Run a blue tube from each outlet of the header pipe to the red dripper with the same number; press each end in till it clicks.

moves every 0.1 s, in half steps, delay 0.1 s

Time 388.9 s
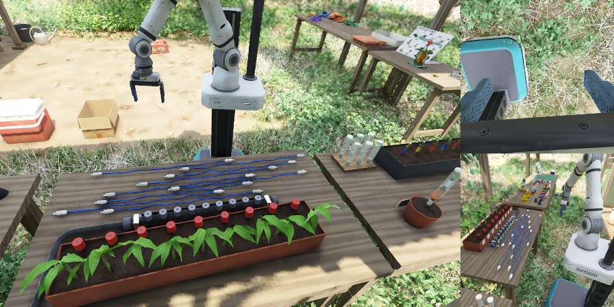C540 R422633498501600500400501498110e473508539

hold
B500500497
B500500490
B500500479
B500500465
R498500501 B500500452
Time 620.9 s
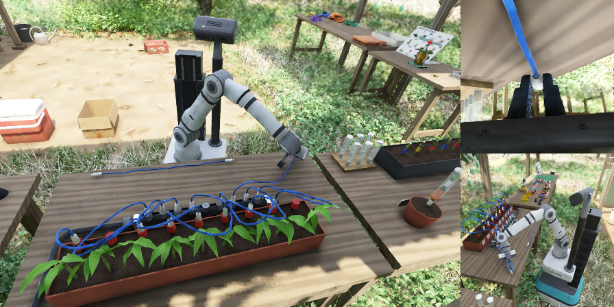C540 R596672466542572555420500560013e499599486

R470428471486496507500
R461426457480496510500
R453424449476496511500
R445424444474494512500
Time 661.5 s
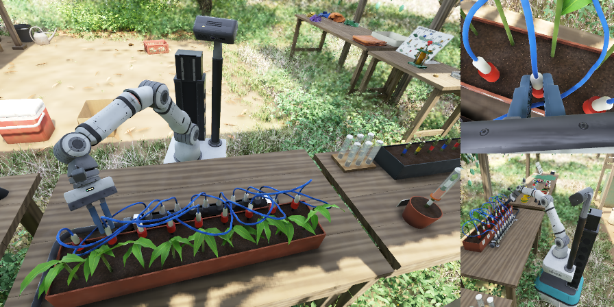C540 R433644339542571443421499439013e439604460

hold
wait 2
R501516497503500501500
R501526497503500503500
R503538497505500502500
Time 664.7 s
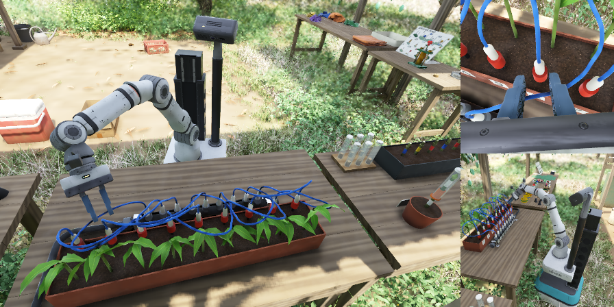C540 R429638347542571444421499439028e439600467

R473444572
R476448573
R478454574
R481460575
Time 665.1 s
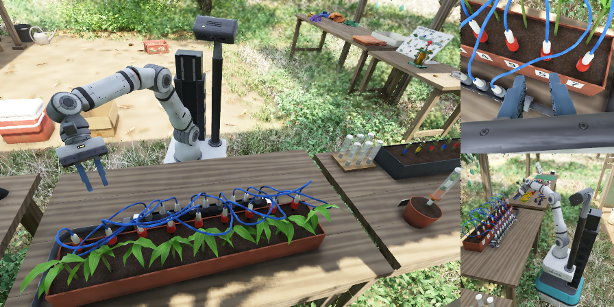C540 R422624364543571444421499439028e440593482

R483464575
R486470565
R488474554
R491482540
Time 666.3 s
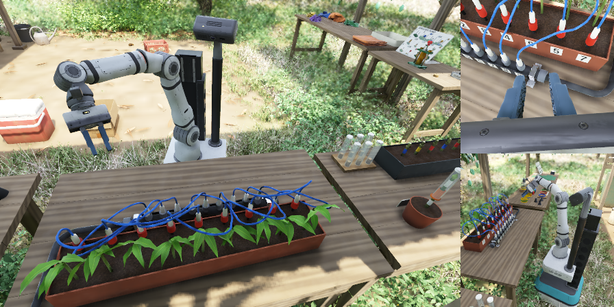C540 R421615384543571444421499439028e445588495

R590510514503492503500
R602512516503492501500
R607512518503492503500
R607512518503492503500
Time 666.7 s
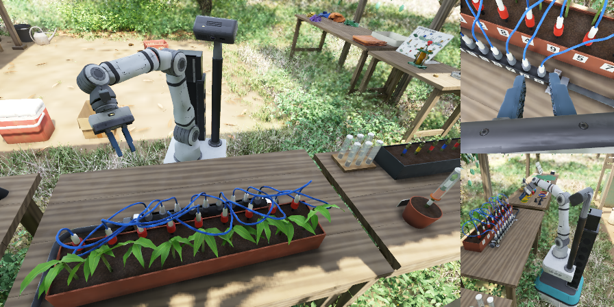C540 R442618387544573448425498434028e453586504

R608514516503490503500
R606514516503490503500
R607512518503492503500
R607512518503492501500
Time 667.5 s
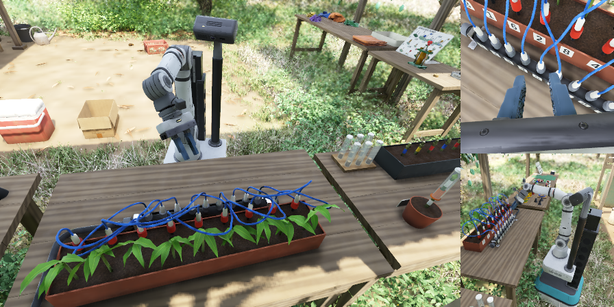C540 R489624394546578457434498425028e458585513

R607516512503492501500
R607518512505492502500
R606518510505490502500
R606516510503490501500
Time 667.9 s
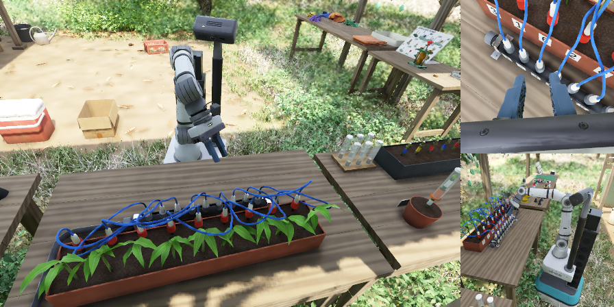C540 R512628397547580462439499421028e460586509

R603516507503492501500
R599518502503492501500
R588522491503494501500
R576522480500496500500
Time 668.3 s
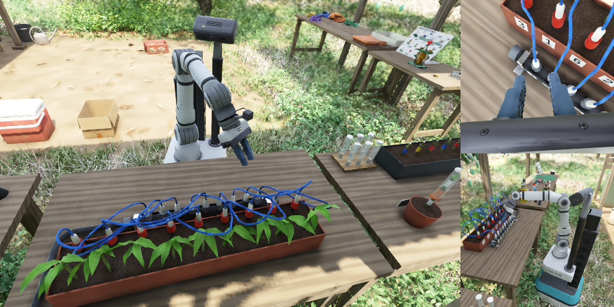C540 R532631398548581467443500418028e464586503

R563522468500496500500
R556524460
R552526457502498499500
R551526458
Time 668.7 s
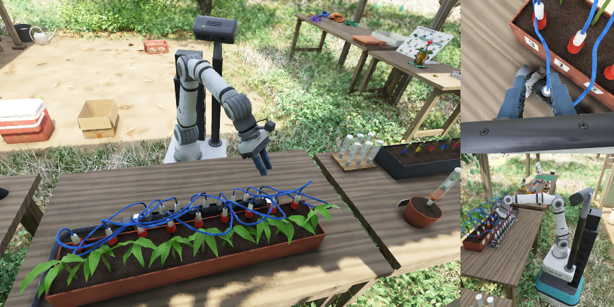C540 R548637391548582469445500416028e474590489

R546524462500498500500
R539518468
R528512477
R516508486
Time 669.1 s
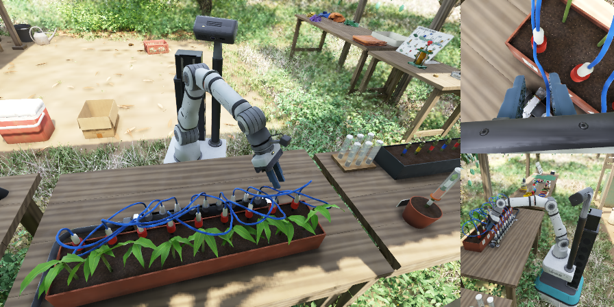C540 R557641384548582470446500416028e479594482

R506504493
hold
R500498500
hold
hold
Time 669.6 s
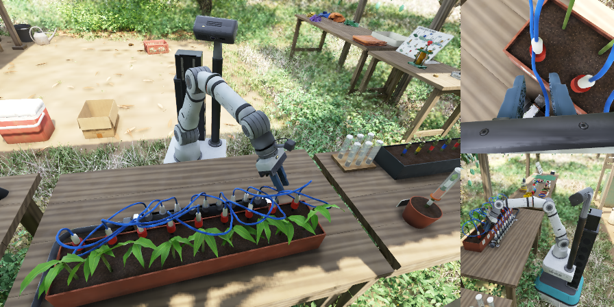C540 R559643382548582469446500416028e481595479

hold
R504506499
R509514497
R517522494
R518524491
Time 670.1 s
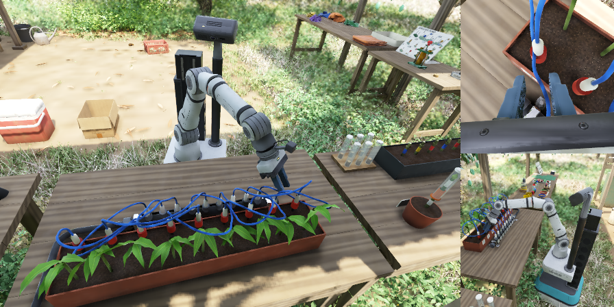C540 R560645381548582469446500416028e481595479

R518524491
R514520493
R509514497
R505510496
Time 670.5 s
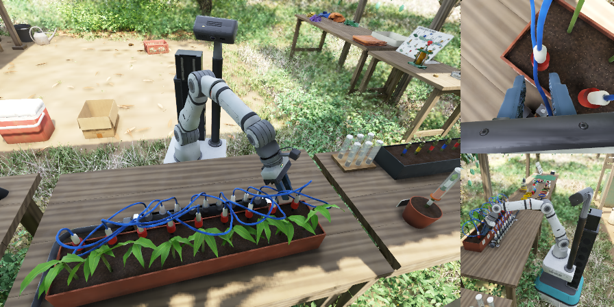C540 R564650380548582469446500416028e484597476

hold
hold
R500498500500500500497
hold
hold
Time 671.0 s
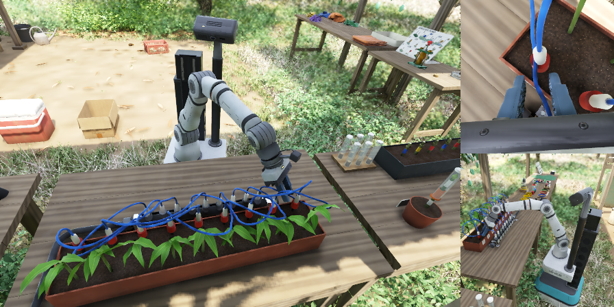C540 R564650379548582469446500416027e485598475

R501500502500500500497
hold
R500500500500500500497
hold
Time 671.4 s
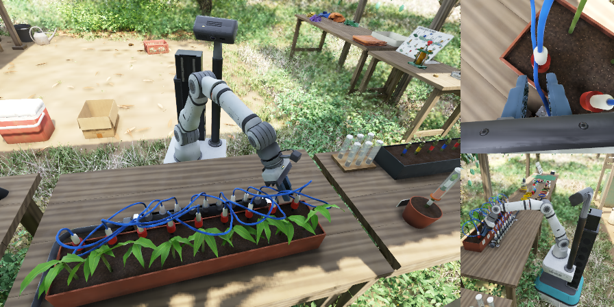C540 R564651379548582469446500416019e485598475

R500500500500500500497
hold
R500498500500500500497
hold
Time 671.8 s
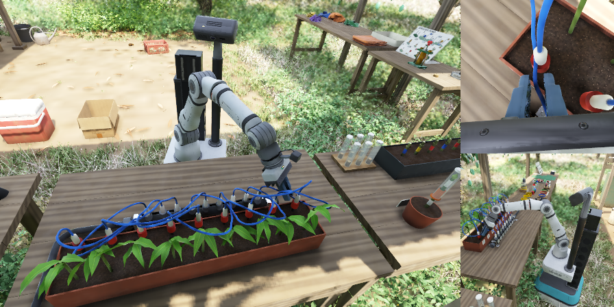C540 R564651379548582469446500416013e485598475

R498500501500500500497
hold
R500500500500500500497
hold
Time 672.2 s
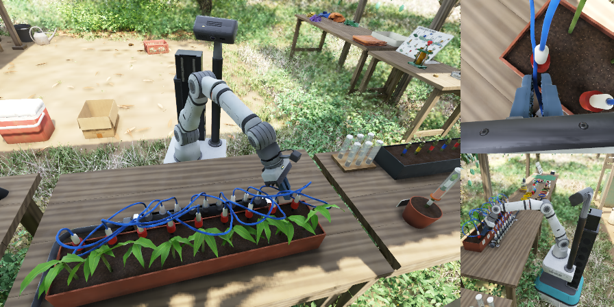C540 R564651379548582469446500416009e485598475

hold
hold
R501498504500496500497
R505498507500492500500
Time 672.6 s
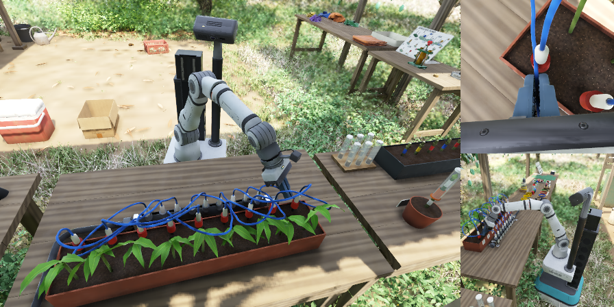C540 R564651379548582470447500415004e485598475

R506496511500490500500
R507494514500486500507
R506494517500484500500
R508498516500486500500
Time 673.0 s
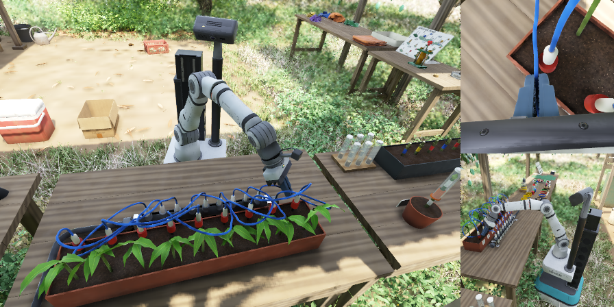C540 R566650382551582474455500411004e485598475

R507498512500488500500
R504498511500490500500
hold
hold
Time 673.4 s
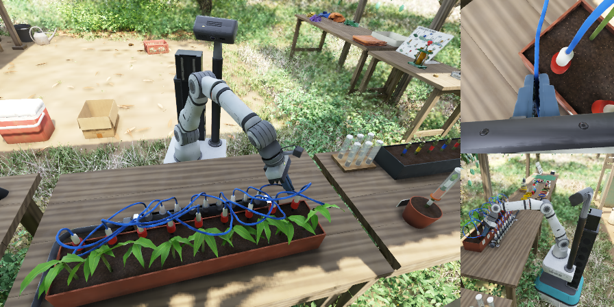C540 R567649384553582478462500407004e484598476

hold
R500500500500500500528
hold
hold
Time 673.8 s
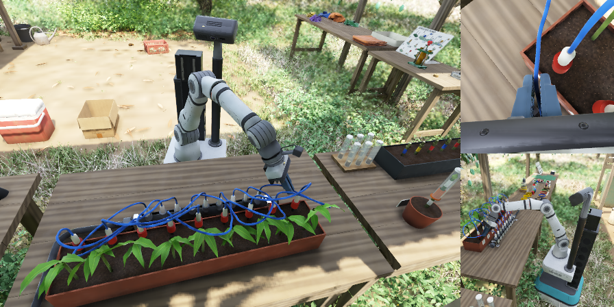C540 R567649385553582478462500407012e484598475

hold
hold
hold
R500498500
R496492501
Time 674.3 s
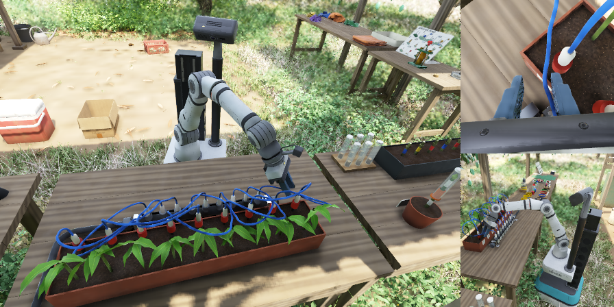C540 R567649385553582478462500407032e484598475

R491484503
R482472509
R476464515
R467456527
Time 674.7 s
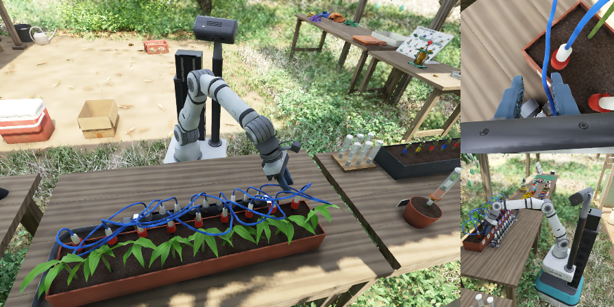C540 R564645386553582478462500407032e483597477

R462450535
R458446548
R458448554
R460454553
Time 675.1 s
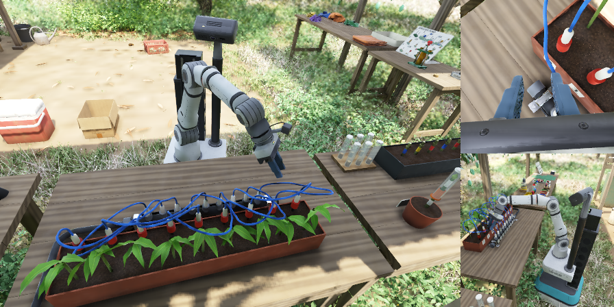C540 R556634394553582478462500407032e477592485

R466462547
R476474534
R486482520
R493494509
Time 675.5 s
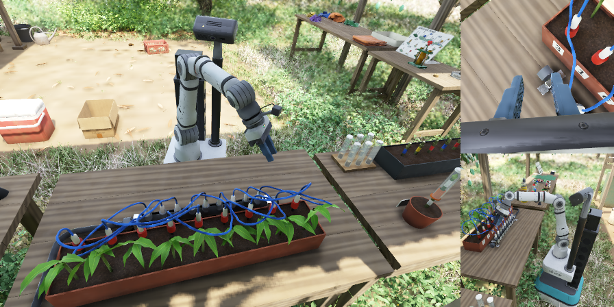C540 R550627403553582478462500407032e470588495

hold
hold
R502498499
hold
hold
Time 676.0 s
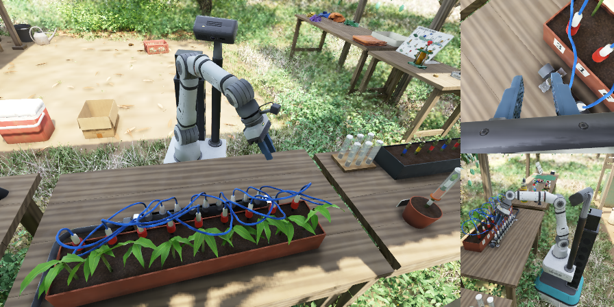C540 R549626404553582478462500407032e470588496

hold
hold
hold
hold
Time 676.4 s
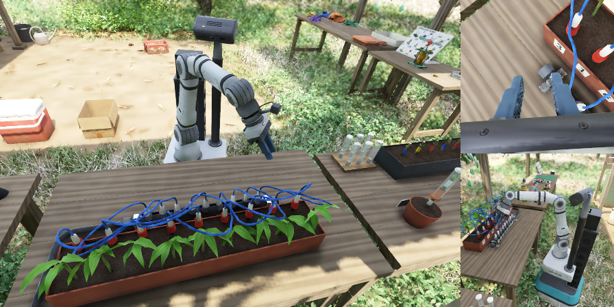C540 R549626404553582478462500407032e470588496

hold
hold
hold
hold
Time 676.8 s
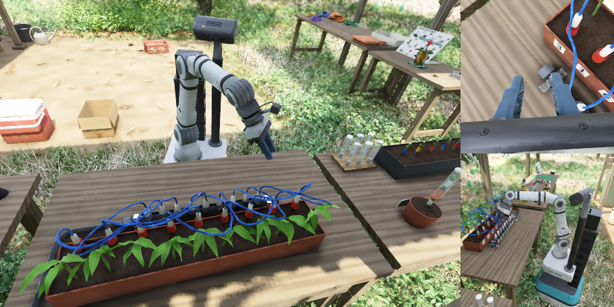C540 R549626404553582478462500407032e470588496

done
